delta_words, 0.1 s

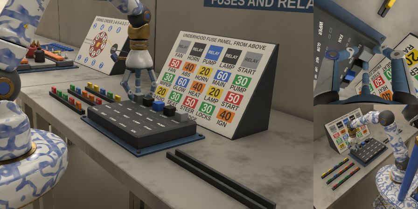R -48 308 1108, 1 100 -1, 80 -1 60, 43, tips 0 -29 146, 25 14 146, -27 15 146. Base. Camera 1258, 1 29 96, 100 -3 0

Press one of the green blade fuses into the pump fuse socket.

R left 6 up 20 away 9 close 4t500502501i497499501m503498501
